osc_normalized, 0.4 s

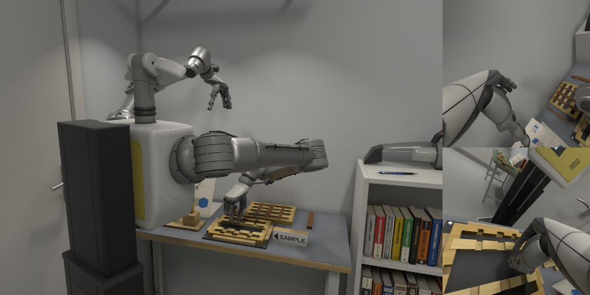R 452 -29 56, -3 1 -100, -98 19 4, 6, tips 16 34 134, 17 65 135, 7 47 80, -11 43 72. L 571 154 501, 0 0 -100, -100 0 0, 104, tips 9 10 133, 25 -112 135, 6 -113 135, -11 -113 131. Base. Camera -499 -770 602, 74 64 -20, 65 -76 -1

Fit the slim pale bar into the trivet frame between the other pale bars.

[0.094, 0.276, -0.003, -0.008, 0.004, -0.803, 1.00, 0.009, 0.024, 0.007, 0.010, -0.045, 0.002, 0.000, 0.000, 0.000, 0.000, 0.000, 0.000, 0.000, 0.000, 0.000, 0.000, 0.000, 0.000, -1.00, 0.000, 0.000, 0.000, 0.000, 0.000, 0.000, 0.000, 0.000, 0.000, 0.000, 0.000, 0.000, 0.000, 0.000, 0.000]
